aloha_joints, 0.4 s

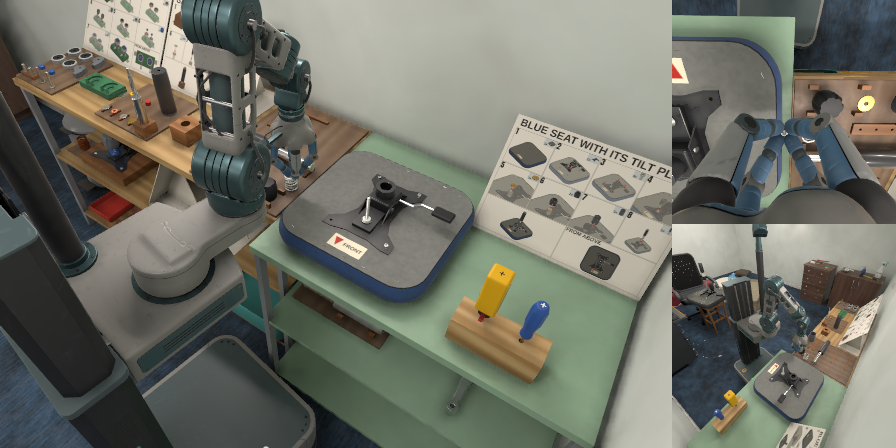R joints 2 -22 0 140 0 40 -34, 458 82 139, 0 0 -100, 59 81 0, 7, tips 0 -13 157, 14 0 157, 0 13 158, -13 0 157. Torso joints 585. Base. Camera -169 -617 921, 52 46 -72, 68 -73 2
[0.028, -0.384, 0.006, 2.445, 0.000, 0.693, -0.587, 0.04, 0.000, -0.013, 0.157, 0.014, 0.000, 0.157, 0.000, 0.013, 0.158, -0.013, 0.000, 0.157, 0.585, 0.000, 0.000, 0.000]

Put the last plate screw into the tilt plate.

[0.229, -0.321, -0.012, 2.511, 0.007, 0.648, -0.702, 0.00, 0.000, -0.011, 0.156, 0.011, 0.000, 0.156, 0.000, 0.010, 0.156, -0.010, 0.000, 0.156, 0.585, 0.000, 0.000, 0.000]
